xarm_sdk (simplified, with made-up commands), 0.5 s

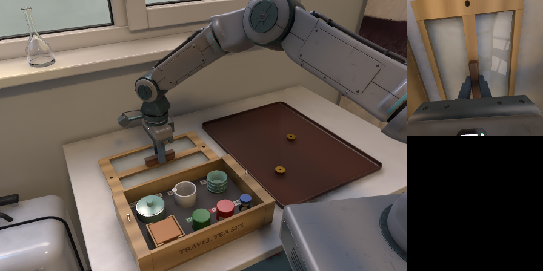R 527 452 29, 0 0 -100, 93 37 0, 18. Base. Camera -236 413 594, 83 -10 -55, -12 -99 -1
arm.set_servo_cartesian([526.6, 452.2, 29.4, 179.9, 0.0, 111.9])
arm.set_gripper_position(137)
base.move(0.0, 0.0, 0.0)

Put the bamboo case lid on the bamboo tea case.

arm.set_servo_cartesian([501.7, 443.7, 109.9, 179.8, 0.0, 111.9])
arm.set_gripper_position(70)
